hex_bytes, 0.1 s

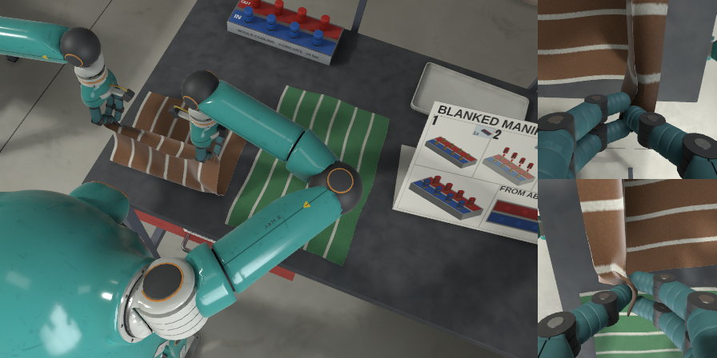R -90 969 525, 0 100 0, 38 0 93, 0, tips 0 -5 145, 12 10 147, -12 10 146. L -323 972 615, -1 100 -2, -38 -2 -93, 0, tips 0 5 145, 12 -6 147, -12 -4 144. Base. Camera 1119, 4 90 43, 100 -4 0

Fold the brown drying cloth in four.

80187784F800800800FFF800800800800800800800800800806788844800800800FFF800800800800800800800800800800800800
